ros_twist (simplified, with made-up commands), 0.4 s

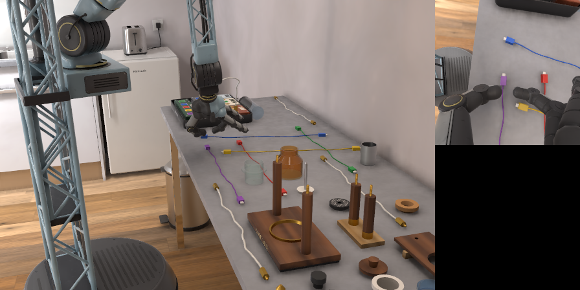R 425 -175 67, 20 45 -87, 97 -23 10, 20, tips 0 -23 158, 30 125 156, 0 20 160, -30 125 157. Base. Camera -250 -1659 599, 41 85 -33, 90 -44 -3

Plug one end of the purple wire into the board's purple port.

twist: {linear: {x: -0.010, y: -0.007, z: -0.015}, angular: {x: 0.04, y: 0.00, z: -0.01}}
gripper: {position: 0.020}
thumb: {thumb_x: 0.000, thumb_y: 0.000, thumb_z: 0.000}
index: {index_x: 0.000, index_y: 0.000, index_z: 0.000}
middle: {middle_x: 0.000, middle_y: 0.000, middle_z: 0.000}
ring: {ring_x: 0.000, ring_y: 0.000, ring_z: 0.000}
cmd_vel: {linear: {x: 0.000, y: 0.000}, angular: {z: 0.000}}
